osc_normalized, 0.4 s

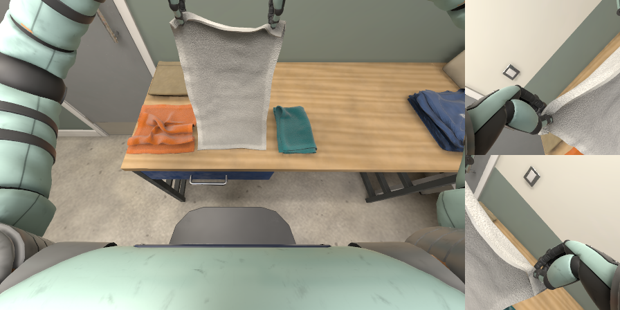R 558 -99 1193, 14 0 -99, 99 -1 14, 0, tips 14 38 102, 19 50 105, 4 49 104. L 562 123 1200, 14 0 -99, -99 0 -14, 0, tips 15 -36 103, 19 -50 106, 6 -47 104. Base. Head 0 57. Camera 112 0 1379, 45 0 -89, 0 -100 0

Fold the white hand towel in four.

[0.225, -0.001, -0.167, -0.003, -0.046, -0.001, 1.00, 0.000, 0.000, 0.000, 0.000, 0.000, 0.000, 0.000, 0.000, 0.000, 0.218, -0.004, -0.169, 0.000, -0.051, 0.000, 1.00, 0.000, 0.000, 0.000, 0.000, 0.000, 0.000, 0.000, 0.000, 0.000, 0.000, 0.000, 0.000, 0.000, 0.000]
